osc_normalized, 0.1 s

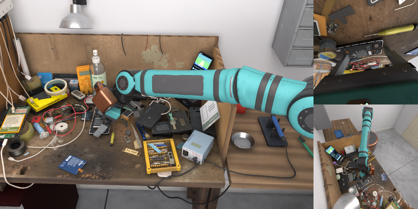R 540 915 22, 2 57 -82, -100 -4 -5, 105. Camera -267 688 745, 79 2 -62, 3 -100 1

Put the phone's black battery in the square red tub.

[-0.001, 0.005, -0.010, 0.000, 0.000, 0.000, -0.91]
